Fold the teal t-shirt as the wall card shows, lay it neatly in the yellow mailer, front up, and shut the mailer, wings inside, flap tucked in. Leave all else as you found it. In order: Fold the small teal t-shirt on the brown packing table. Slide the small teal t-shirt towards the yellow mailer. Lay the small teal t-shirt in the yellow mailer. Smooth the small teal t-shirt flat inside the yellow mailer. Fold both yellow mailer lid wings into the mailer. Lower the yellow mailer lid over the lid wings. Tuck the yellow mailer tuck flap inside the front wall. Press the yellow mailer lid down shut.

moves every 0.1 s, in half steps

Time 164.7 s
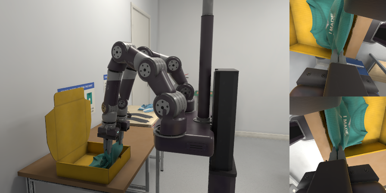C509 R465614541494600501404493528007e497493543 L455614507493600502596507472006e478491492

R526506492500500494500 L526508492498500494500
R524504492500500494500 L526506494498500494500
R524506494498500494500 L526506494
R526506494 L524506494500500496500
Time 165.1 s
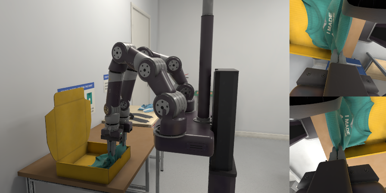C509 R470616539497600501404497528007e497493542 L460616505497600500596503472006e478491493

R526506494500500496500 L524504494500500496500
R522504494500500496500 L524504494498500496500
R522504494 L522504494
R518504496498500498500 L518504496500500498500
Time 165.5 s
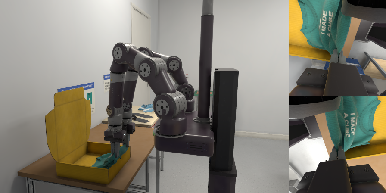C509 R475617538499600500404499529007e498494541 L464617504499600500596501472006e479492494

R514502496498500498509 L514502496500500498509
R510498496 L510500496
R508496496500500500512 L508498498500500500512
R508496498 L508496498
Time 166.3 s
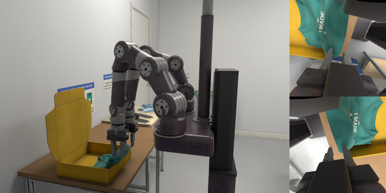C509 R478615537500600500404500529034e500491540 L468615503500600500596500472033e481489493

R502460500 L502460500
R498456502 L498456502
R492458504500500500497 L494456502500500500497
R480468512504500500500 L478468502498500502500
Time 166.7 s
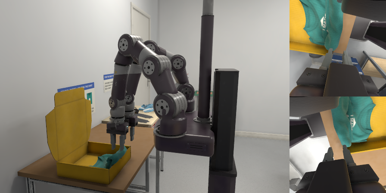C509 R477606538500600499404500529034e506485542 L467606504499600500596501472030e486483489

R470480520506500502494 L464480504498500506497
R464488522506500504500 L458488504498500508500
R464490522506500506496 L458490504498500508497
R468492522506500506500 L462492504496500508500
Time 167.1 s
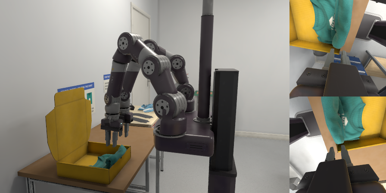C509 R469603542497600504404496528024e505485543 L458603505495600499596504472024e485482488

R470494522508500506497 L464494504496500508496
R470498520508500506500 L464496504498500510500
R470498520506502506496 L464498502498500510496
R470500518506502506500 L466500504498500508500
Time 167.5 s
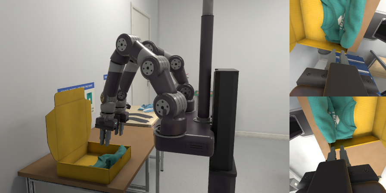C509 R462602547494599508405491529017e503486544 L450602505489599496595510472016e483484488

R472502518506500506496 L468502504498500508496
R472508518506500506500 L468506504498500508500
R474512516506500506497 L470512504498498508497
R474518516506500504500 L470518502498498506500
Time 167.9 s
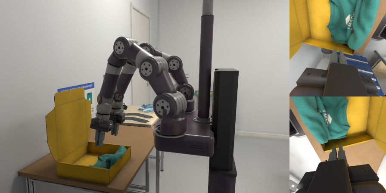C509 R456604551490599512405487528009e500489545 L443605506484599495595514472009e480487490

R474524516506500504500 L470522502498500506500
R474528514506502506500 L472528502498500508500
R476530512506502506491 L474530504498500508491
R480530512504500506500 L476528504500500508500
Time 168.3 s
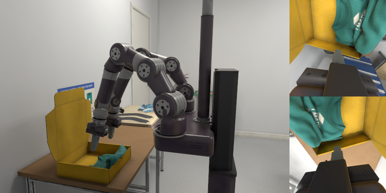C509 R450611554487598517406483529000e495495545 L436611507480598493594518472000e476493492

R482526510504500506500 L480526502500500506500
R488520506 L488520500498498504500
R494514504502500502500 L492514500498500504500
R498506502502500502500
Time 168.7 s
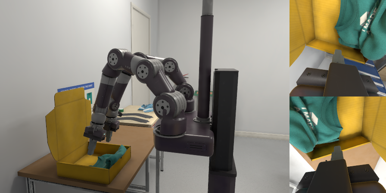C509 R447616556485597518406480528000e492500546 L432616507477597492594520472000e473498493

L500500500502500502500
hold
L502498500
hold
hold
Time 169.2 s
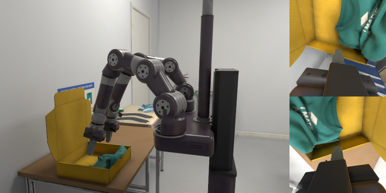C509 R447616556485597519406480528000e492501546 L432616507476597493594521472000e474498493

R502504502 L502504498
R502510504 L502510496
R502518508 L500518494
R502526510 L500526492
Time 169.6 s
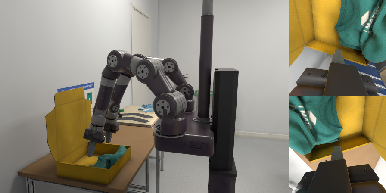C509 R447618557484597519406480528000e491503546 L432618507476597493594521472000e473500493

R502530510 L500530492
R502530510 L500530492
R504530506 L502530494
R502530504 L502530494
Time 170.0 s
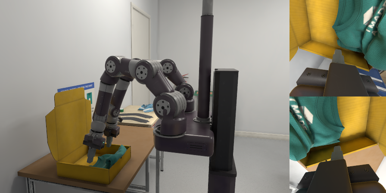C509 R447626559485597519406480528000e489508547 L432626505476597493594521472000e471506494

R500530504 L500530496
R502532502 L500532498
R500532500 L500532500
R502530500 L502530500
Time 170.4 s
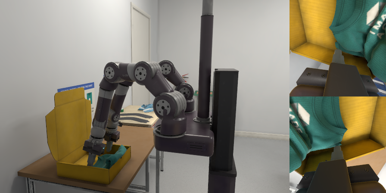C509 R446633559485597519406480528000e487515548 L432633505476597493594521472000e469513494

R502530500 L502530498
R502528500 L500528500
R502522500 L500520500
R500512500 L502514500
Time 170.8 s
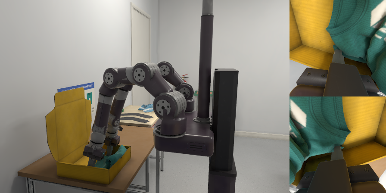C509 R446639559485597519406480528000e486520548 L431639505476597493594521472000e468519495

R502506500
L502500498
hold
hold
